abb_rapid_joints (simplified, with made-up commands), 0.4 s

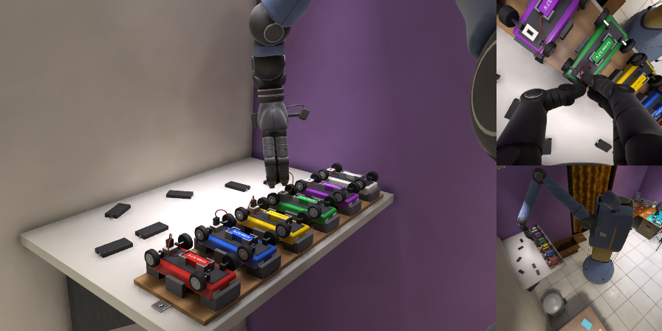R joints 2 136 -61 111 -31 35 10, 251 -842 899, -12 13 -98, 7 99 12, 0, tips 0 0 163, 15 11 178, -15 26 178. Torso joints 587. Base. Camera 356 109 1231, -4 -95 -31, -100 3 3
MoveAbsJ [2.4,135.8,-61.1,111.0,-31.5,35.1,10.0], v10, fine, tool0;
g_MoveTo 0.0;
Set_thumb [0.0,-0.3,163.3];
Set_index [15.2,11.2,178.5];
Set_middle [-15.2,26.4,177.7];
Set_torso [586.7];
Set_base [0.0,0.0,0.0];

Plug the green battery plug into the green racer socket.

MoveAbsJ [7.3,133.4,-62.6,108.9,-32.3,36.6,26.0], v50, fine, tool0;
Set_thumb [0.0,10.6,152.1];
Set_index [15.2,-16.4,163.9];
Set_middle [-15.2,26.5,177.2];
